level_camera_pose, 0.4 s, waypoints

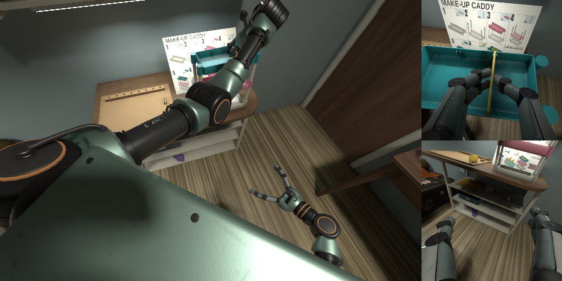R 232 641 191, -55 35 76, 74 -23 63, 126, tips 0 -75 146, 12 74 147, -12 74 147. L 101 361 665, -30 74 60, 91 4 41, 0, tips 0 9 145, 12 -7 147, -12 -8 147. Base. Camera 677, 0 86 52, 100 0 0
R558660298445535576574477563126t500500500i500500500m500500500 L525590416470574560591504541000t500500500i500500500m500500500 B500500500

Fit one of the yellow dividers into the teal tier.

R558660298446535576574477563126 L525590416470574560591504541012t500507500i500492500m500493500
